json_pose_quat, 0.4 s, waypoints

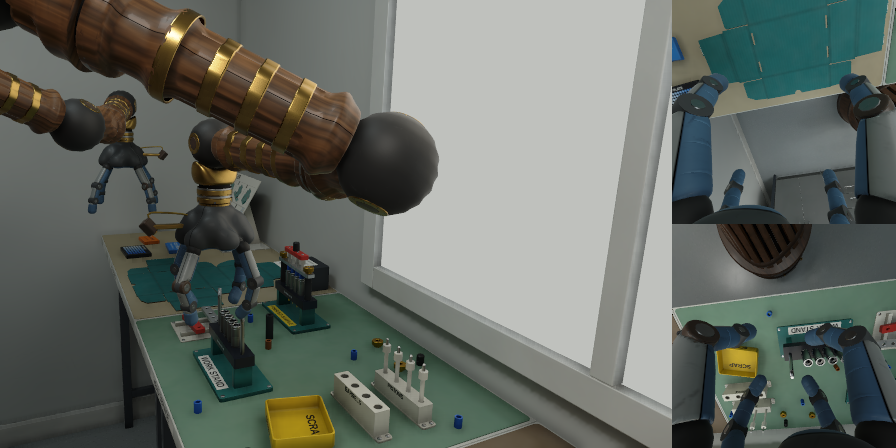R 453 -219 183, 0 -1 -100, 100 8 0, 99, tips 0 -65 179, 53 0 179, 0 54 179, -53 0 179. L 823 446 240, 0 0 -100, 0 -100 0, 195, tips 0 110 179, 110 0 179, 0 -110 179, -110 0 179. Camera -232 -817 520, 87 46 -20, 47 -88 4
{"right": {"position": [0.453, -0.219, 0.183], "rotation": [0.001, 0.680, 0.733, -0.003], "gripper": 0.099, "thumb": [0.000, -0.065, 0.179], "index": [0.053, 0.000, 0.179], "middle": [0.000, 0.054, 0.179], "ring": [-0.053, 0.000, 0.179]}, "left": {"position": [0.823, 0.446, 0.240], "rotation": [0.001, -1.000, 0.000, 0.001], "gripper": 0.195, "thumb": [0.000, 0.110, 0.179], "index": [0.110, 0.000, 0.179], "middle": [0.000, -0.110, 0.179], "ring": [-0.110, 0.000, 0.179]}}

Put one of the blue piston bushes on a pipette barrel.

{"right": {"position": [0.435, -0.221, 0.174], "rotation": [0.001, 0.649, 0.761, -0.003], "gripper": 0.063, "thumb": [0.000, -0.045, 0.179], "index": [0.034, 0.000, 0.179], "middle": [0.000, 0.034, 0.179], "ring": [-0.034, 0.000, 0.179]}, "left": {"rotation": [0.000, -1.000, 0.000, 0.000]}}
